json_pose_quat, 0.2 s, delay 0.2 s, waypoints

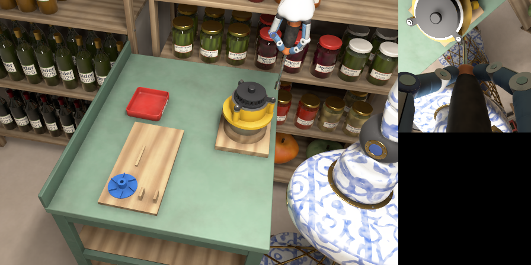R 289 -251 344, -1 0 -100, -94 -33 1, 19, tips 0 -15 145, 16 10 146, -15 9 147. Base. Camera 386 595 879, 10 -67 -73, -98 -18 3
{"arm": {"position": [0.289, -0.251, 0.344], "rotation": [0.005, 0.816, -0.578, -0.006], "gripper": 0.019, "thumb": [0.000, -0.015, 0.145], "index": [0.016, 0.010, 0.146], "middle": [-0.015, 0.009, 0.147]}, "base": [0.000, 0.000, 0.000]}

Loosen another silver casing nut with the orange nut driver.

{"arm": {"position": [0.297, -0.237, 0.323], "rotation": [0.005, 0.817, -0.577, -0.006], "gripper": 0.004, "thumb": [0.001, -0.004, 0.140], "index": [-0.010, 0.000, 0.131], "middle": [0.012, 0.001, 0.131]}}
